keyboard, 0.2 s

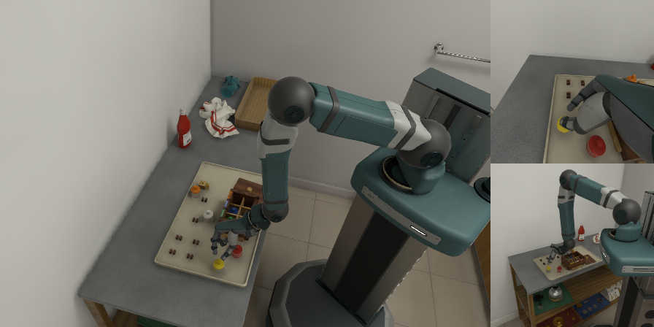R -16 958 576, -25 85 -47, -79 10 60, 7, tips 15 31 124, 15 62 125, 6 43 74. Base. Camera 1047, 4 70 71, 100 -6 0

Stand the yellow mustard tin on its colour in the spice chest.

> f1 s1 thumb 0 -1 0 index 0 2 0
